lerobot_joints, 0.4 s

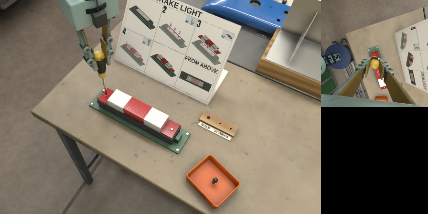R joints 6 29 110 1 41 108, 722 -66 237, -1 1 -100, 91 -42 -1, 31. Torso joints 148. Camera 286 -509 890, 49 26 -83, 51 -86 3
{"j1.pos": 5.8, "j2.pos": 29.1, "j3.pos": 110.0, "j4.pos": 1.0, "j5.pos": 41.2, "j6.pos": 108.5, "grip.pos": 17, "t1.pos": 147.8}

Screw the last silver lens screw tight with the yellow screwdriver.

{"j1.pos": 5.7, "j2.pos": 28.7, "j3.pos": 110.6, "j4.pos": 0.9, "j5.pos": 40.5, "j6.pos": 135.4, "grip.pos": 13, "t1.pos": 147.7}
